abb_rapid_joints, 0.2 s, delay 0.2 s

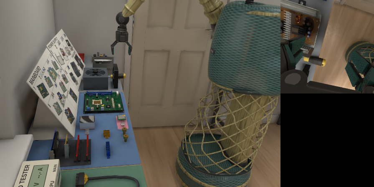R joints 139 -4 -5 104 11 -36 76, 738 -241 140, 0 0 -100, -100 -7 0, 102. Torso joints 580. Base. Camera 790 1336 638, -12 -88 -45, -99 9 7
MoveAbsJ [139.4,-3.6,-5.2,104.4,10.5,-35.8,75.7], vmax, fine, tool0;
g_MoveTo 101.7;
Set_torso [579.8];
Set_base [0.0,0.0,0.0];

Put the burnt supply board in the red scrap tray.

MoveAbsJ [139.4,-3.5,-5.3,104.4,10.5,-35.8,75.7], vmax, fine, tool0;
Set_base [79.1,-0.1,0.0];
